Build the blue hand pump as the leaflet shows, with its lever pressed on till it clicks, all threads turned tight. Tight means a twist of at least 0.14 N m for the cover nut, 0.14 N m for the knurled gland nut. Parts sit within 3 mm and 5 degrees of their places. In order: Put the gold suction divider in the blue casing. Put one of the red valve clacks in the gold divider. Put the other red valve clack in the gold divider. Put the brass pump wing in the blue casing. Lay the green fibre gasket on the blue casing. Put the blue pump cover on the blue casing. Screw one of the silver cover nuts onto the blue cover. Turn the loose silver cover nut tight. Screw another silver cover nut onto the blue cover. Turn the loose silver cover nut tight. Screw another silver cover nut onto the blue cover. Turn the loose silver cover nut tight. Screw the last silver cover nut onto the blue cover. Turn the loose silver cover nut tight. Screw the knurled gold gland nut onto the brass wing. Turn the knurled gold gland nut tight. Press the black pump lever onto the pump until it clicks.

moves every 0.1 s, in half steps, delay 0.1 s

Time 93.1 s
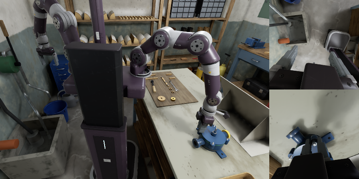C534 R601660391500600500514500599021e573541408 L346613502500600500600500493094e386507475

R498498501498378501500
R498498501498376501500
R500498500500376500500
R501498502500376500500
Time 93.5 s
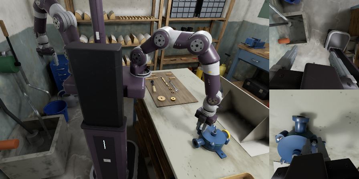C534 R601660392500600500432500573021e573541408 L346613502500600500600500493094e386507475

R500498500500376500500
R498498501499376503500
R498498501499376503500
R501498502500374500500
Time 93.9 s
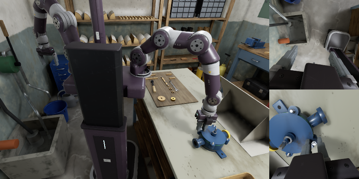C534 R601660391500600500400500492021e573541408 L346613502500600500600500493094e386507475

R501498502500376500500
R500498500498376501500
R498498501498376501500
R499498503500374500500
